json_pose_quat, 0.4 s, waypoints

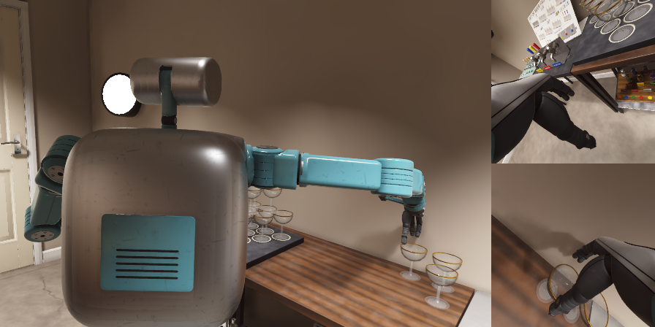R 316 -772 142, 0 1 -100, 72 -70 -1, 96, tips 15 -9 124, 21 103 125, 4 103 125. L 347 115 91, 0 0 -100, -100 0 0, 88, tips 15 5 124, 21 -98 125, 4 -98 125. Base. Camera -766 -152 555, 99 -4 -16, -4 -100 4
{"right": {"position": [0.316, -0.772, 0.142], "rotation": [0.004, -0.921, -0.390, -0.001], "gripper": 0.096, "thumb": [0.015, -0.009, 0.124], "index": [0.021, 0.103, 0.125], "middle": [0.004, 0.103, 0.125]}, "left": {"position": [0.347, 0.115, 0.091], "rotation": [0.000, -0.707, 0.707, 0.000], "gripper": 0.088, "thumb": [0.015, 0.005, 0.124], "index": [0.021, -0.098, 0.125], "middle": [0.004, -0.098, 0.125]}, "base": [0.000, 0.000, 0.000]}

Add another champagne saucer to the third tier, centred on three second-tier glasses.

{"right": {"position": [0.309, -0.788, 0.131], "rotation": [-0.002, -0.924, -0.382, 0.000], "index": [0.021, 0.103, 0.126]}}
